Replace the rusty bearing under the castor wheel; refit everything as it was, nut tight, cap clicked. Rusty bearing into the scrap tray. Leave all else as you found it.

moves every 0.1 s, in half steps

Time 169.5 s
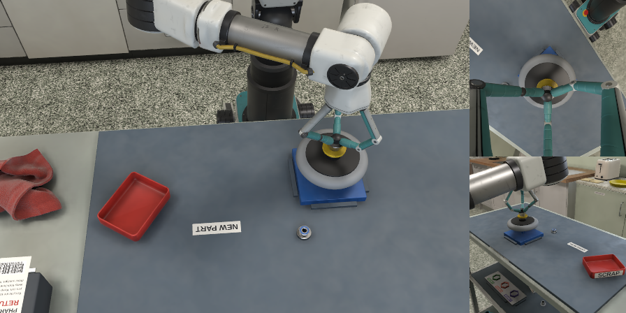C554 R545703401500600500592500539013t500487667i511506667m489507666e461633431

R504490503t500513493i487492492m514491492
R504484503
R502478504i486492491
R502474504t500515491i484491489m516490489
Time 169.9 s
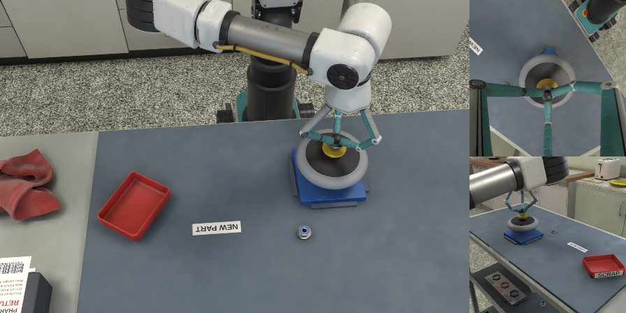C554 R545702401500600500592500539012t500488667i511506667m489507668e461633432

R502470504t500517489i482490487m518488487
R502474504i481489487m519488486
R503480501t500515491
R503478501i482487486
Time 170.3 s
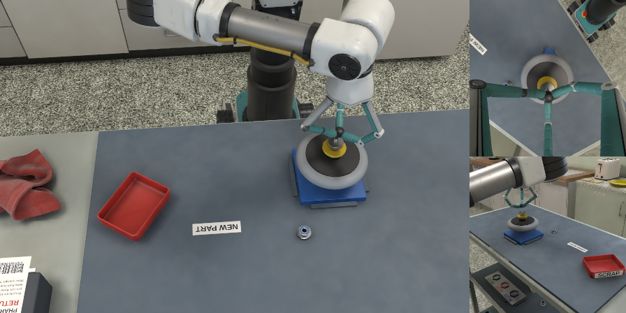C554 R545698401500600500592500539011t500490665i510508667m489507667e461631432

R502482504
R502488504t500513493m520487485
hold
hold
hold
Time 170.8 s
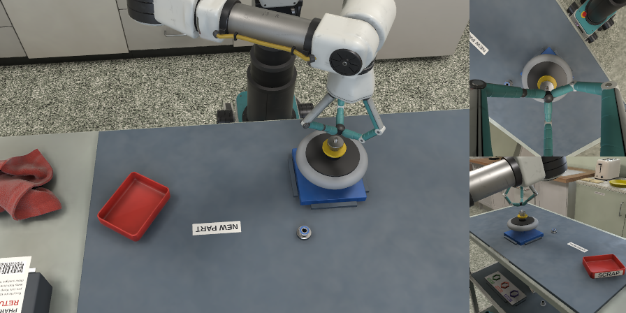C554 R545696401500600500592500539011t500489665i510507667m490507667e462630432

R510490511t500510496i485490489m516489488
R524488522500502500500t500507498i488492491m513491490
R548502543t500505500i490493493m511492492
R570524566500504500500t500505499i491494494m510493493
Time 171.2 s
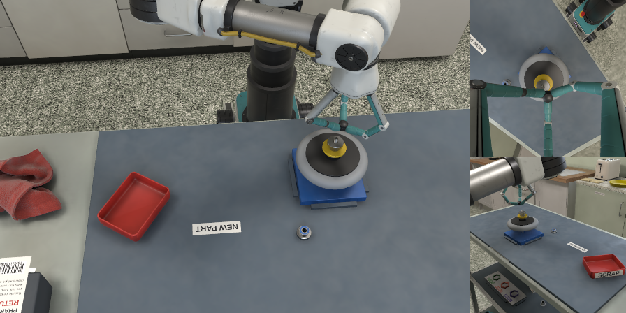C554 R548695403500600500592500538012t500488667i511507667m489507667e464629432

R586548580500504500500t500505499i492495495m509494494
R594560587500506500500t500505498i493496495m508495494e568516493
R598566590500506500500m507495494
R598568590500506500500t500505498i494497496m507495495
